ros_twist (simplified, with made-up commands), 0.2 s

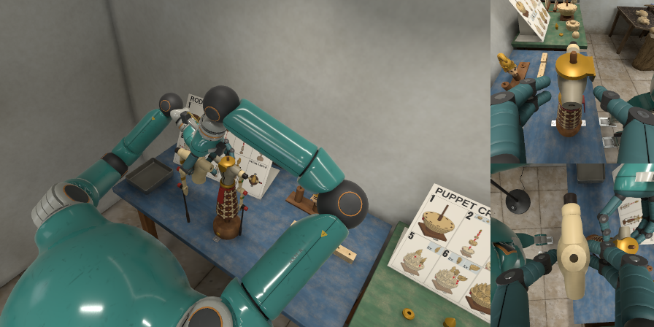R 346 55 414, 3 36 -93, 100 1 4, 33, tips 0 -26 145, 12 25 146, -12 25 146. L 473 85 305, -3 -86 -51, -100 3 0, 57, tips 0 38 145, 12 -37 147, -12 -37 147. Base. Camera -80 -380 991, 60 41 -69, 60 -80 4

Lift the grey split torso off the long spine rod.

right_twist: {linear: {x: 0.000, y: 0.000, z: 0.000}, angular: {x: 0.00, y: 0.00, z: 0.00}}
right_gripper: {position: 0.019}
right_thumb: {thumb_x: 0.000, thumb_y: 0.000, thumb_z: 0.000}
right_index: {index_x: 0.000, index_y: 0.000, index_z: 0.000}
right_middle: {middle_x: 0.000, middle_y: 0.000, middle_z: 0.000}
left_twist: {linear: {x: -0.001, y: -0.065, z: -0.038}, angular: {x: 0.00, y: 0.00, z: 0.00}}
left_gripper: {position: 0.058}
left_thumb: {thumb_x: 0.000, thumb_y: 0.000, thumb_z: 0.000}
left_index: {index_x: 0.000, index_y: 0.000, index_z: 0.000}
left_middle: {middle_x: 0.000, middle_y: 0.000, middle_z: 0.000}
cmd_vel: {linear: {x: 0.000, y: 0.000}, angular: {z: 0.00}}
